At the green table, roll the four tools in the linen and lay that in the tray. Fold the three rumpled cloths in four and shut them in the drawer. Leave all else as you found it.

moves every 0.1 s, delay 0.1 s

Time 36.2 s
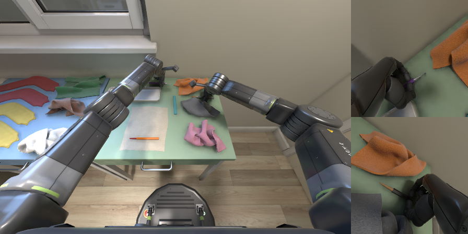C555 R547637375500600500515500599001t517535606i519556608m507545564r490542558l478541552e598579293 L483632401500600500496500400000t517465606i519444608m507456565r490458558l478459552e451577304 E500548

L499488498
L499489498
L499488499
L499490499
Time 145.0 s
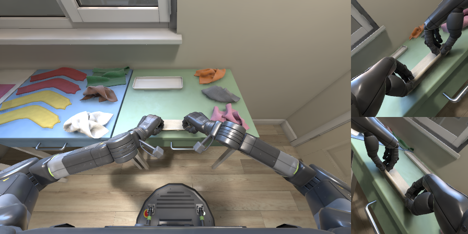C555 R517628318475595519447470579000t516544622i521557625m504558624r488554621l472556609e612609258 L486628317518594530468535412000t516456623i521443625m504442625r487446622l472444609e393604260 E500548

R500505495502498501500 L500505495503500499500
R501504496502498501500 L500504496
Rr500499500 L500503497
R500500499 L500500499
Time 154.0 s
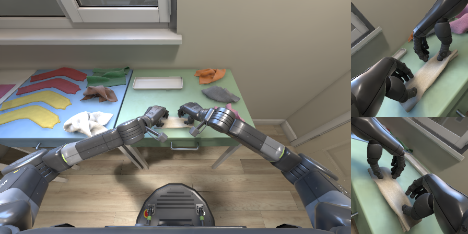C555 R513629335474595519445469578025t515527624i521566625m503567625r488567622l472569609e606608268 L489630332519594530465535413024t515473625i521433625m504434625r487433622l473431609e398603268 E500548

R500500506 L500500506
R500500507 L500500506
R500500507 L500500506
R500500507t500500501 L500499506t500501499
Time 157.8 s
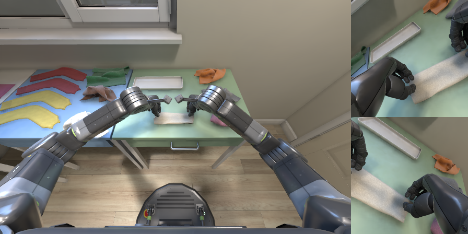C555 R522626340486599495498504600009t515536624i521559625m504560625r488559622l472561609e592607280 L482626339514599496499496400009t515464624i521439625m504440625r487441622l472439610e407599280 E500548

Rt500499501m500499501 Lt501489497i500506499m500503499
Rt500502500i500499500m500499500 Lt500502501i500502501m500501500
Rt501507498i500496499m500497499 Lt500501500i500498500
Rt500499500i500499500m500499500 Lt499507502i500498501
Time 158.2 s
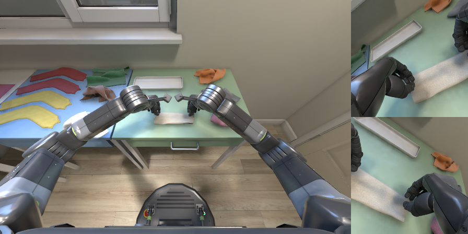C555 R522626340486599495500505600005t516538624i521557625m504559625r488559622l472561609e592607280 L481626339514599495500495400003t516461623i521442625m504442625r487441622l472439610e407599280 E500548

Lt499506501i500498500m500499500r500498500l500499500
R500500498501500500500i500502501 L500500498
R500502497502500500500 L500502498501500500500t500504500i500498500m500497500r500497500l500497500
R501504495503500500500 L499504496503500500500t500503500i500497500m500497500r500497500l501497500
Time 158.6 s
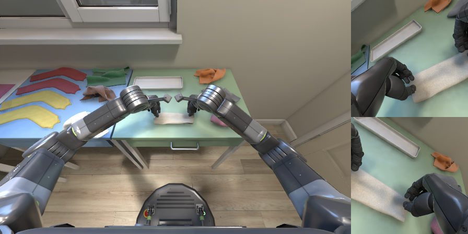C555 R522626340486599496500504600008t515535624i521558625m504559626r488559622l472561609e592607279 L481626339514599495500495400011t515466624i521440625m504440625r487439622l472438610e407599280 E500548

R501505495503500500500 L499505496503500500500e495501495
R501506495 L500506496503500500500t500502500i500498500m500498500r500498500l500498500e496501496
R500507497501500500500 L500507497
R500507498 L500508498
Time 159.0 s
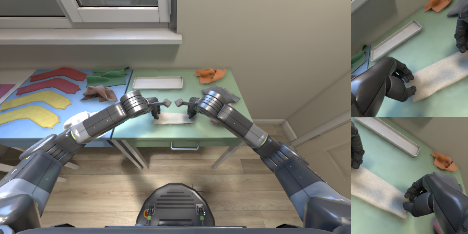C555 R522629339486599499500501600008t515535624i521558626m504559626r488559622l472561609e593609277 L481629338514599499500499400016t515469624i521437625m504437625r487436622l472435610e406600278 E500548

R500506499501500500500 L500506499
R500504499 L500504499
R500503499 L500503499
hold
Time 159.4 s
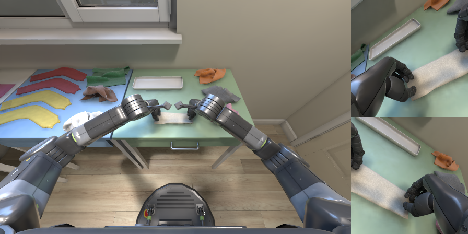C555 R522631339486599499500501600008t515535624i521558626m504559626r488559622l472561609e594609276 L481631338514599499500499400017t515469624i521437625m504437625r487436622l472434610e405601277 E500548

hold
hold
Ri501500500 L500500500i500499500
R500501499 L500501499
L501501499i500499501
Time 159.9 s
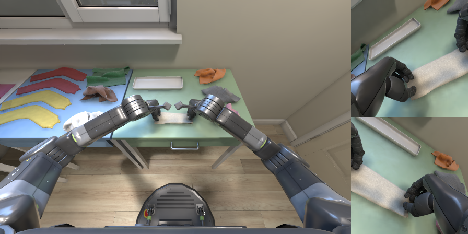C555 R522631339486599499500500600008t515535624i521558625m504559626r488559622l472561609e594609276 L481632338514599499500499400017t515469624i521437625m504437625r487436622l472434610e405601277 E500548

R500502499i500501500 L501501499
hold
L500502499i500498500
hold
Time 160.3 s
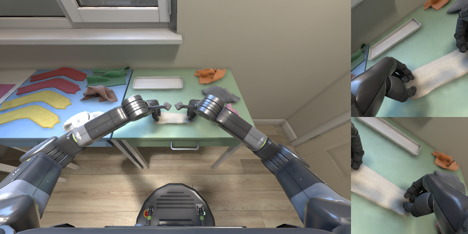C555 R522632339486599500500500600008t515535624i521557625m504558625r488559622l472561609e594609276 L481632338514599499500499400016t515469624i521438625m504437625r487436622l472434610e405601278 E500548

R500502499i500502501
Li500497501
hold
hold
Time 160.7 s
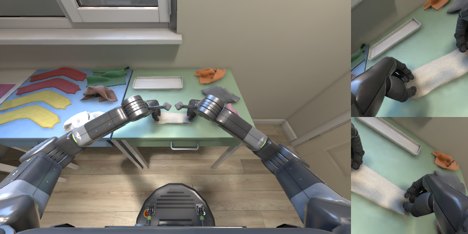C555 R522632339486599500500500600008t515535624i521558625m504558625r488559622l472561609e594609276 L481632338514599499500499400017t515469624i521437625m504437625r487436622l472434610e405601277 E500548

hold
hold
R499502499500500499500 L501502499500500501500
R499503499501499499500i499502501 L501502499501500501500
Li501497501
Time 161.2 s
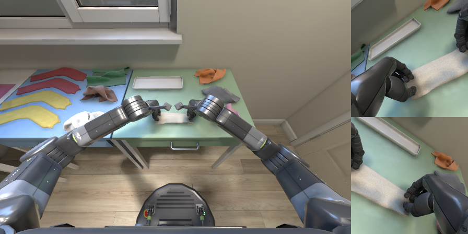C555 R522632339486599501500499600008t515535624i521558625m504558625r488559622l472561609e594610276 L481632338514599500500500400017t515469624i521437625m504437625r487436622l472434610e406601277 E500548

R500502498501500500500t499500501m500501500 L500502498501500500500
R500502498501500500500i500503500m500501500 L501503499
R500503499501500500500 L501503499501500500500
R500503499501500500500i501503500
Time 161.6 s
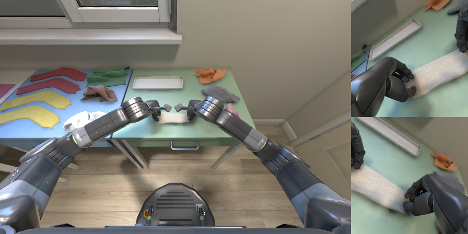C555 R522632339486599503499497600007t515536625i520558625m504559625r488559622l472561609e594610276 L481632338514599502501502400017t515469624i521437626m504437625r487436622l472434610e405602277 E500548

Rt500498500i501504501m500501500r500501500l501501500 L501502498t500503501i500495501m500497501r500498500l500498500
R500503498501500499500 L501502497500500500500t500504501
R500503497t500494499i501506500m500504500r500504500l500504500 L501503497t500506501i500492501m499494501r500496500l500496500
R500503496500500500500t499493500i501506500 L501503496t501506500i500493500m499494500
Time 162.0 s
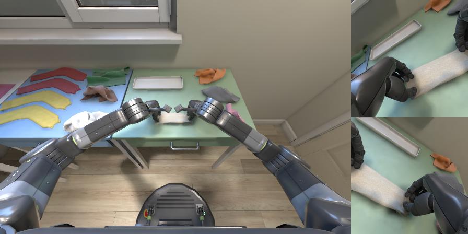C555 R522632339487599504499496600009t515536624i521560625m504560625r488560622l473562609e594610275 L481632338514599503501503400023t515472625i521434626m504434625r487434622l472432610e405602276 E500548

R500503496t499491500i501507500m500504500r500504500l500504500 L501503496t501506500i500493500m500494501r500497500l500496500
R500502496t499490501i500508501m500505501r500504500l500504500 L500503496t500507500i501493500m500493501r500497500l500496500
R500503495t499487501i500510501m500507501r500505500l500506500 L500503496t500506500i501493500m500493501r500496500l500496500
R500503495499500500500t500487501i500509501m500507501r500504500 L500503496t500506500i501492500m500492501r500496500l500496500
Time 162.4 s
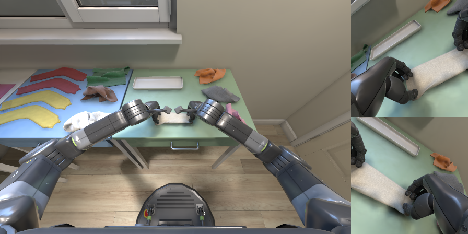C555 R522632338486599504500496600022t515530623i521567625m504565625r488566622l472568609e595610275 L481632337514599504501504400035t515478625i521428625m504428625r487429622l472427610e405602276 E500548

R500503495t500486500i500510500m500509500r500505500l500505500 L500503496t500508499i501492499m500492500r500495500l500495500
R499503495t499485500i500509500m500509500r500504500l500504500 L500503496i500493500m500492500
R499503496t499487501r500503500 Lt499505499
Rt499492501i500506500r500501500l501500500 L500502498t500497500i500499500m500499500r500503500l501503500
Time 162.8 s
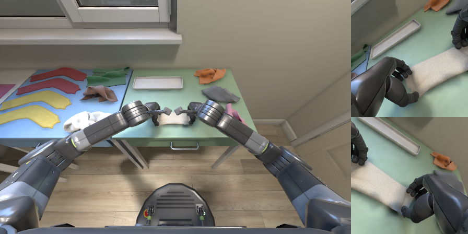C555 R522632336486599504500496600041t515518623i521575625m504574625r488571622l472574609e595611274 L481632335514599503501503400049t515485623i521420625m504421625r487425622l472422610e404602275 E500548

Rt500507500i500498500m500498500r500497500l500497500 Lt500489500i500505500m500503500
Rt501515499i500494500m500495500 Lt501483499i500508500m500506500
Rt501517498i500492500m500495500 Lt501486498i500508500
Lt500491498i500506499m500505500r500502500l500502500
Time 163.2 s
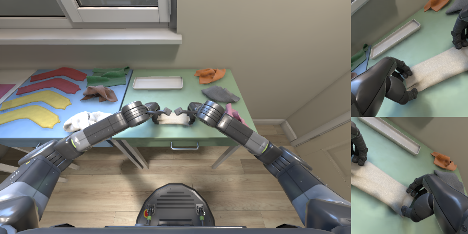C555 R522632336486599504500496600026t516530623i520571625m504570624r488569622l472571609e595611274 L481632335514599504501503400029t516470623i521427625m504426624r487428622l473426610e404602275 E500548

Rt500507499i500495500m500497500r500498500l500498500 Lt500498500r500503500l500504500
Rt500501500i500498500m500497500r500497500l500496500 Lt499502501i500501500r500504500
Rt500497501r500496500 Lt499504502m500501501l500503500
Rl500496500 Lt499504501r500502500
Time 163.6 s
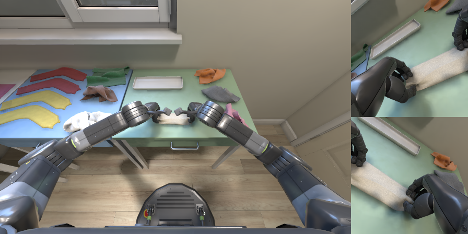C555 R522632336486599504500496600018t516534622i520567625m504567624r488565622l472567609e595611274 L481632335514599504501503400026t516470623i521429625m504429624r487432622l473430610e404602275 E500548

Rt499496501r500498500 Lm500501501r500502500l500502500
R500502498499500500500t499496501i500501500m500500501
Rt499496501 Lt500502501
Rt499496501 Li500499501
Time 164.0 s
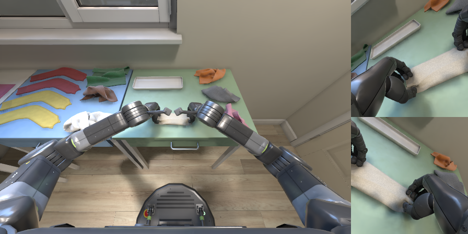C555 R522632336486599504500496600020t516532623i520568625m504566624r488564622l472565609e595611274 L481632335514599504501503400028t515473624i521429625m504429624r487434622l473431610e404602275 E500548

R500502499t500496501i501501500
Lt500501500m500501501r500501500l500501499
Ri500501501 Li500501500
R500502498t499495501i500502501m500502501r500502500l500502500 L501502497t500503500i500499500m500500501r500498500l500498500
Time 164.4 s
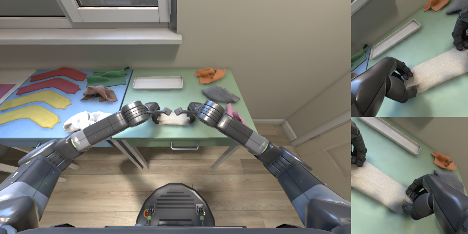C555 R522632336486599503500497600022t516531623i521569625m504566624r488564622l472565609e595610274 L481632335514599504501503400029t515473624i521429625m504430625r487434622l473432609e404602275 E500548

R500502497t499494501m500503501r500505500l500505500 L501502496t500503500i500499500r500496500l500496500
R500502496t499489501i500506500m500508501r500511500l500512500 L500502495t500509500i500494500m500494500r500489500l500489500
R500503496t500494501i500501500m500503501r500505500l501506500 Lt500503500i500499500m500498500r500495500l500495500
R500503496499500500500t500489501i500506500m499509501r500507500l501508500 L500502496t500507500i501494500m499493500r500493500l500493500
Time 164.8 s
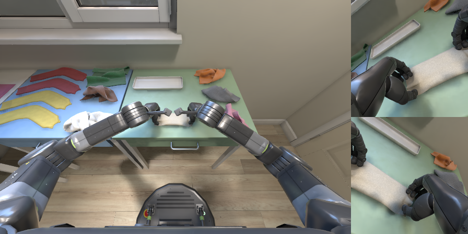C555 R522632335486599503500497600032t515525624i521572625m504571625r488572622l472574609e595611274 L481632334514599503501503400038t515479624i521426625m505427625r487426622l472424609e404603275 E500548

Rt500492501i500502500m499505501r500502500l500501500 L500502496498500501500t500504500i501497500m499496501r500498500l500498500
R501503497t499486501i500508500m499511501r500507500l500506500 L500502496t500510500i501491500m499490501r500493500l500494500
R501503496t499491501i500503500m500506501r500501500l500501500 L500502497t500506500i500496500m500495501r500498500l500498500
Rt499486500i500509500m500511500r500506500l500506500 L500502497t500507500i500491499m500490500r500494500l500496500
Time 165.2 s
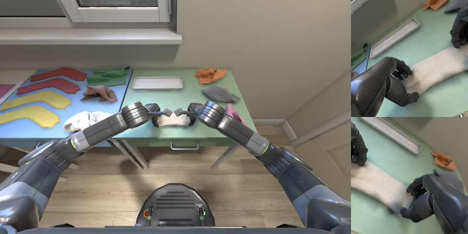C555 R522632334486599503500497600045t516517625i521578625m504578625r488577622l472579609e596611274 L481632333513599502501502400052t515487624i521420625m504420625r487421622l472419609e404603275 E500548

R500503496t499490499i501505499m500507500r500502500l500502500 L499502497t500501500i500494500m500493501r500497500l500497500
R500503496499500500500t499486499i501509500m500511500r500506500l500505500 L499502497t500505500i500489499m499487500r500492500l500492500
Ri500506500m500507500 L499502497t500502500i500494500m499492501r500497500l500497500
R500503497t499490499i500508500m500509500r500505500l501503500 L500502497t500506500i500491499m499489500r500494500l501495499
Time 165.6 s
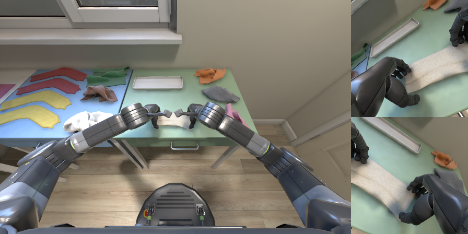C555 R522632333486599502500498600066t515505624i521586625m504586625r487583622l472584609e596611273 L481632332513599503501502400066t515491624i521410625m504410624r487414622l472412609e404603275 E500548

R500502497t500492499i500507499m500509500r500505500l501503500 L500502497t500503500i500496500m499494501r500497500l500498499
R501502497i500506499 L500502497t500506500i501494500m500492500r500494499l500494498
R501502497499500500500t500498500i500505499m500507500r500504500l500506499 L499502497t500504500m500496501r500497499l500498499
Rt501506501i500496501m500500501r500499500l500501500 L499502497t500505500i500499500m500495500r500496500l500496499
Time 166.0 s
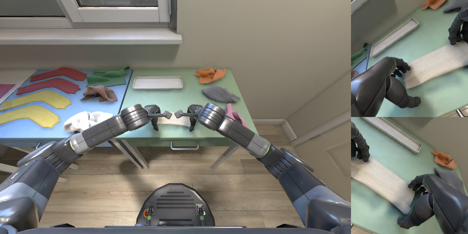C555 R522632332486599502500498600081t515498623i521593624m504594624r487588622l473589609e596611273 L481632331513599503501503400078t515497624i522403625m504403625r487409621l472408608e404603274 E500548

R500502497t501515502i500490501m500495501r500496500l500497500 L500502497i500502501m500497501r500497500
Rt500503501i500496501m500498501r500501500l500501500 L500502497i499503501m499499501
Rt499500500i500501500m500496501r500504500 Lm499501501
Rt500498500m500496501l500502500 Li500502500m500503501
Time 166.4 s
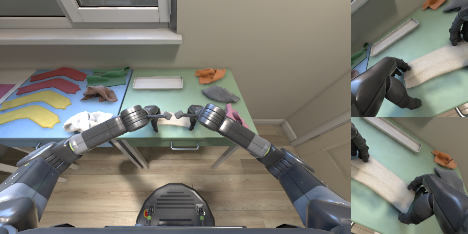C555 R522632332486599502500498600070t515505625i521588625m504592625r487588622l473591609e596611273 L481632330513599503501503400082t515500624i521406626m504400625r487406621l472405607e404603274 E500548

Rt500498500l500501500 Lm500504501
Rt500499500m499496501 Lm500505501
Rm499496501 L500502499m499506501
R500502499497500500500t500501500i500498500m499499500r500497500l500498500 L500501500497501500500t500498500i500502500m500505500r500502500l500501501
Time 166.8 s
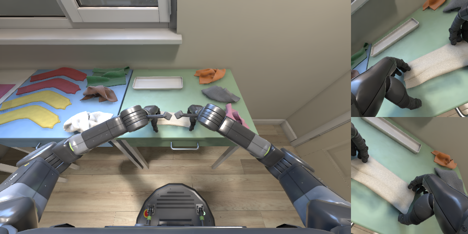C555 R522632332486599503500497600071t515504625i521589625m504590625r487590622l473591609e596611273 L481632331513599503501503400080t515500624i521407625m504402625r487406621l472405607e404603274 E500548

R501501500494500500500t500507500i500495500m500498500r500494500l500495500 L500500502494501499500m500505500
R501500501492500500500t500499500i500499500m500499500r500498500l499500500 L500499504491500499500t500496500i500504500m500505500r500504500l500503501
R500500502491500500500t500507500i500495500m500496500r500496500l499499499 L500499504490500500500m500506500l500502501
R500501502491500500500t501515499i500491500m500493500r500496500l499499499 L500499503491500500500t500495500i500504500m500506501r500504500l500503501
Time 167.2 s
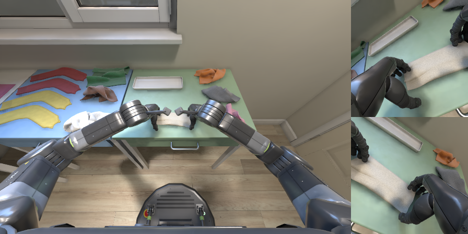C555 R522631332486599495500505600066t515507625i521586625m504589624r487586622l473585610e595610275 L481631332514599495500494400073t515497624i521410625m504406625r487410621l472408608e405602276 E500548

R500502501t501523498i499488500m500492501l500499499 L500500503494500500500m500506501
Rt500496500i500503500m500498502r500502500l500499499 L500501502496500500500t500495500i500504500m500505501r500505500l500504501
R500503499498500500500i500508500m499501502l499506498 L500502502497500500500t500497500i500503500m500505500
R500502500497500500500t499488501i500507500m499501502r500501500l499505499 L500502501497500500500t500496500i500505500m500505500r500505500l500505500
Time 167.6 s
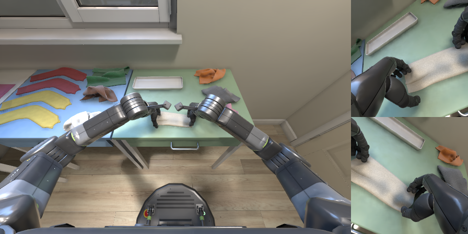C555 R522631333486599491499509600054t515514625i521583625m505583624r487585622l474580612e594609277 L481631333514598489500489401063t515491624i521415625m505412625r487415621l472412609e406601278 E500548

Rt500496500i500501500l499506498 L501502502497500500500t500497500m499505500
R501503500t500501500i500498500m499500502r500498500 L500502502497500500500t500495500i500505500m499505501r500504500l500504500
R501503500498500500500 L500502502497500500500i500503500m500505501
R501502500497500500500i500499500m500500501r500497500l499504498 L500502502497500500500t500496500i500504500m500504501r500505500l500504500
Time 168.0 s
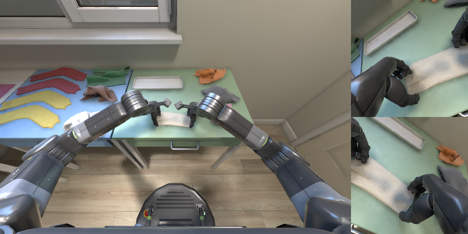C555 R522631333486599490499510599056t515511625i521583625m504581625r487583622l474582611e594608277 L481631334514598487500487401052t515487624i521420625m504419625r487419621l472417609e407600279 E500548

R500502500t500506499i500497500m500499500r500494500l499498498 L500502503497500500500t500497500m500504501
R500503501t500501500i500498500r500498500l499502499 L500502503497500500500t500494500i500503500m500500501r500505500l500505500
R500502501498500500500t500504500i500497500m500498500r500497500l499501498 L500501502497500500500t500499500m500500501r500501500l500501500
Rt500509499i500494499m500497500r500495500l500497499 L500501502497500500500t500496500i500504500m500504501r500504500l500504500
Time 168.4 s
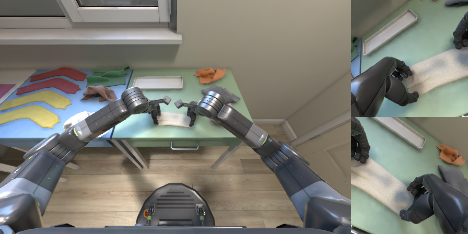C555 R522631334487598488499512599051t515514625i521581625m504578624r487579622l473583610e593608278 L481631336514598484500484401043t515482624i521425625m504424624r487424621l472422609e408600280 E500548

R500501500498500500500t500501500i500499500m500501501r500499500l500499499 L500502502497500500500t500496500
R500502500498500500500t500505499i500497500m500499501r500496500l500494500 L501502502497500500500i500505500m500504501r500505500l500505500
R500501500t500497500i500500501m499502501r500503500l500501500 L501502502497500500500t500496500m500503501r500504500l500504500
R500502500m499503502l500501500 Lt500495499i500502500m499500500r500506500l500506500
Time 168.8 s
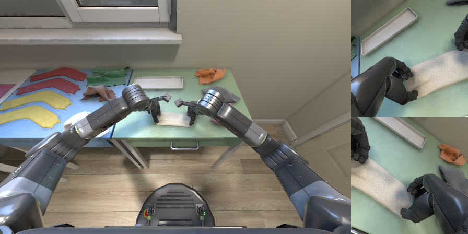C555 R522631335487598486499514599042t515519624i521577625m504575624r488576622l472578609e593608279 L481631337514597481500481402032t515478624i521431625m505431625r487429621l472427609e409599281 E500548

R500502499500500500500r500504499 L500502499501501500500t501486497i500506499m500502500r500505500l500505500
R501502498502500500500m500504502 L500502498505500500500t500499500i501500500m500499501r500501500l500501500
R501503497505500500500m500505502 L500502497508500500500t500494499i500504499m500502500r500503500l501503500
R501503497507500500500i500500499m500506502r500499500 L500502496510500500500t499506502i500496501m500498502r500497500l501497500
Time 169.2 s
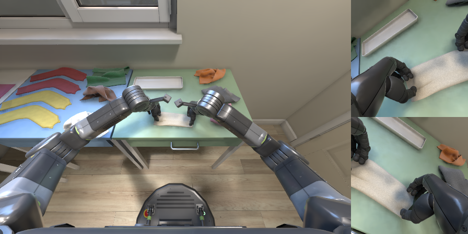C555 R522631334487599490499510599045t515516624i521578626m504575624r488579621l472580609e594608278 L481632337514598487500486401023t515471623i521434625m504433624r487433621l472431609e408600280 E500548

R501503497508500500500 L500502496510500500500m499497502
R500503498508500501500m499506502 L500503496510500500500t500505501
R500503498507500501500m499506502 L500503497511500500500i500498500m499496501
R500503498506500500500 L500503497509500500500m500496502
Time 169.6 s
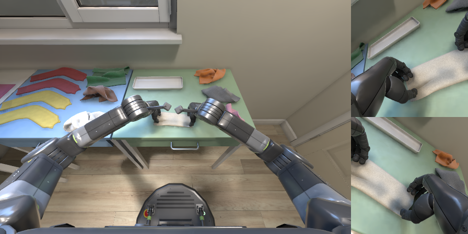C555 R522632334486599501499499600046t515516624i521577625m504578625r488578621l472580609e596609275 L481632337514599502500502400028t515475624i521431625m504432625r487430621l473428609e405603276 E500548

Li500498500m500496502
L500502499501500500500i500499500m500496501
Rm500503501 Li500501500m500497501
Rt500499501m500502501 Lt500501500
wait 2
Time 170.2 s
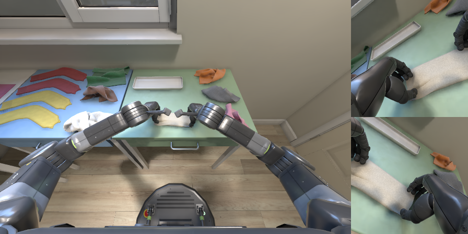C555 R522632334487599504499496600047t515517625i521578625m504580626r488578621l472580609e597610274 L481632337514599506500506400030t515475624i521431625m504430626r487430621l473428609e405603275 E500548

Rt500498500m500501500
L500503500t500502500m500499500
hold
Rm501500500 Lt500501501m500499501
Lt500501501m500499501r500501500l500501500
R500503499 Lt501496500i500503500m500501500r500505500l500505500
Rm500499500 Lt501491498i500506499m500503499r500506500l500506500
Rt499498500 Lt501493498i500504499r500505500
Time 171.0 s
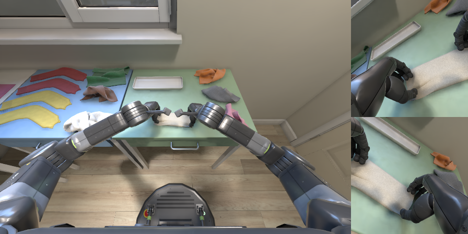C555 R522632334486599504499496600047t515516624i521578625m505579626r488578621l472580609e597610274 L481632337514599506500506400024t516472624i521434625m504431625r487434622l473433609e405603275 E500548

Lt500497500r500503500l500503500
Rm499499500 Lt499502501
Lt499503501i500499501m500500501
Lr500501500l500501500
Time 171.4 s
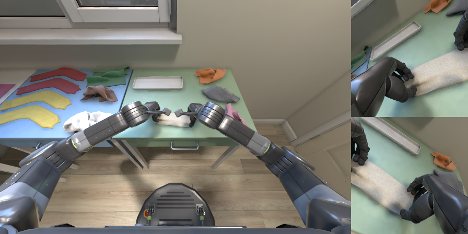C555 R522632334486599504499496600047t515516624i521578625m504579625r488578621l472580609e597610274 L481632337514599506500506400020t516469623i521435625m504433624r487437621l473435609e405603275 E500548

Rt499497501m500499500 L499502499501500500500
R501503499501501500500 L499503498503500500500m500501501r500502500l500501500
Rm500499500 L499503498503499501500l500501500
hold
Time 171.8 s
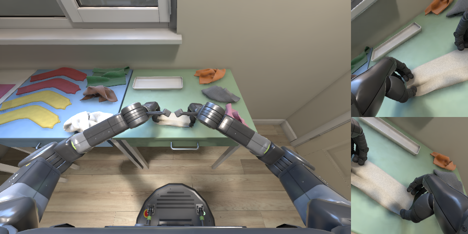C555 R522632334486599505500495600047t515516625i521578625m504578625r488578621l472580609e597610274 L481632337514599509500509400020t516469623i521434625m504434625r487439622l473437609e404604274 E500548

R500504499500500500500t500495500i500502501m500502500r500502500l500502500 L500503498t499503501r500499500
R500503498 Lt499505501i500498500m500498500r500495500l500496500
R500503497t499493499i500503500m500503500r500503500l500503500 L500503497499500500500t499507501i500496500m500496500r500491500l500491500
R500503496t499493500 L500503496t499511501i500493500m500493500r500489500l500490500
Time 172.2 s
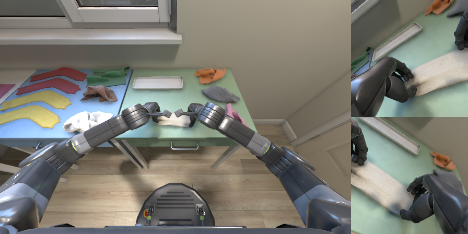C555 R522632334486599504500496600051t515514624i521580626m504580625r488580621l472583609e597610274 L481632336514599509501509400022t516469623i521433625m504432625r487434621l472433609e404604274 E500548

R500503496500500500500t499492500i500503500m500503500r500503500l500503500 L499503496499500500500t499510501i500496500m500496500r500494500
Rm500503500 L499503496t499514501i500494500m500493500r500493500l500493500
R501503497t499492500i500503500m500504500r500503500l500502500 L499503496499500500500i500497500m500497500r500497500l500496500
R501503497 L500503496t498516501i500495500m500495500r500495500l500495500
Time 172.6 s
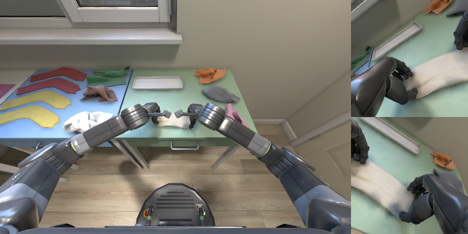C555 R522632333486599504500496600059t515509624i521583626m504583625r487583621l472586609e597610273 L481632335514599508501508400036t516477623i521426625m504425625r487425622l472423609e404604273 E500548

R501503496t499492499i500503500m500503500r500503500l500503500 L500503495498500500500t498515501m500498500
Rl500502500 Lt498516500i500496500m500496500r500495500l500495500
R500503497t499493499i500503500m500503500r500503500l501500500 L500504496t499514500i500497500m500497500
R500502497l500501500 L500504496t499513500i500496500m500496500r500496500l500496500
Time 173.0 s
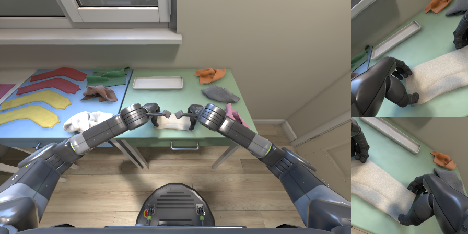C555 R522632332486599504500496600068t515503624i521586626m504586625r487586621l472588609e597610273 L481632334514599506501506400053t515489624i521421625m504421625r487420622l472418610e404604273 E500548

R500502496500500500500t500495500i500503500m500503500r500503500l501501500 L500504495t499512500i500495500m500495500r500495500l500496500
R500503496t500497500l500502500 L499504495500500501500
Rt500497501i500503500m500504500r500503500l500503499 L499504495t499508499i500496500m500496500r500496500l500496500
R500503497t500499501 Lt499505499i500497500
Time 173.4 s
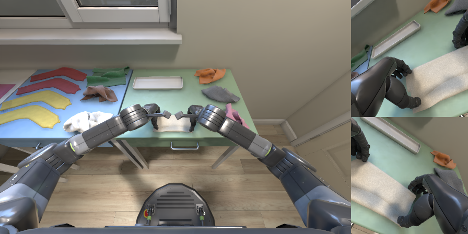C555 R522632332486599504500496600075t515499624i521589626m504590625r487590621l473590609e597610273 L481632333514599506501506400067t515498624i521416625m504416625r487415622l472413610e404604273 E500548

R500503496t499498500i500503500m501505500r500503500l500504498 L500503496500500500500t499505499i500496500m500496500r500496500l500497499
R500503496t499499500m501502500 L500503496t499503500
R500503496t499497500i500503500m500502500r500503500l500503499 L500502496t499504500i500496500m500496500r500496500l500497499
Rt499498500 L499502496t500502500
